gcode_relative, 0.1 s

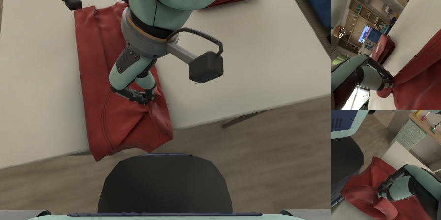R 334 38 110, -11 -24 -97, -19 96 -21, 0, tips 12 31 105, 18 42 105, 4 41 105. L 647 103 63, 28 -15 -95, -34 91 -24, 0, tips 12 -32 105, 18 -43 106, 4 -43 106. Base. Head 0 54. Camera 236 1 374, 27 0 -96, 0 -100 0

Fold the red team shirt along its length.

T1 G91 G1 X-1.4 Y5.3 Z-2.8 A-0.6 B0.1 C-0.2 S0.0
T2 G91 G1 X-0.8 Y3.2 Z-1.3 A-0.5 B-0.2 C-0.2 S0.2
